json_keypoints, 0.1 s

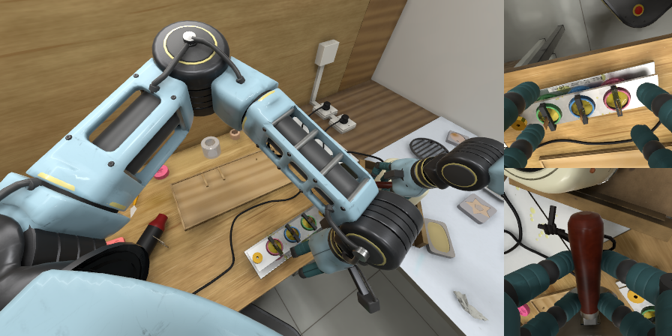R 543 -134 170, 35 26 -90, -86 -31 -42, 14, tips 19 -15 130, 19 15 130, -19 14 130, -19 -12 130. L 294 -37 176, 10 10 -99, -68 73 1, 70, tips 19 43 131, 19 -43 131, -19 -43 131, -19 43 131. Base. Head 26 51. Camera 122 31 628, 56 27 -78, 44 -90 0
{"right": {"points": [501.2, -166.1, 278.2, 557.1, -129.3, 177.1, 528.3, -139.6, 163.1], "thumb": [18.7, -14.9, 129.9], "index": [18.6, 14.9, 130.0], "middle": [-18.6, 14.1, 130.4], "ring": [-18.6, -12.5, 130.4]}, "left": {"points": [281.9, -49.3, 294.4, 263.1, -4.6, 175.9, 324.4, -70.0, 175.4], "thumb": [18.5, 42.9, 130.8], "index": [18.6, -42.9, 131.1], "middle": [-18.6, -43.0, 131.4], "ring": [-18.6, 42.8, 131.2]}, "base": [0.0, 0.0, 0.000], "head": [0.450, 0.899]}

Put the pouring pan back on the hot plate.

{"right": {"points": [516.2, -177.0, 297.5, 554.5, -154.4, 185.5, 535.2, -158.3, 180.0], "thumb": [18.7, 10.1, 117.9], "index": [17.6, -21.6, 106.6], "middle": [-19.6, -24.9, 102.4], "ring": [-19.6, 23.3, 105.5]}, "left": {"points": [282.0, -49.2, 294.3, 263.0, -4.2, 175.9, 324.3, -69.7, 175.2], "thumb": [18.5, 43.3, 130.7], "index": [18.6, -42.8, 130.9], "middle": [-18.6, -42.9, 131.4], "ring": [-18.6, 42.6, 131.0]}}
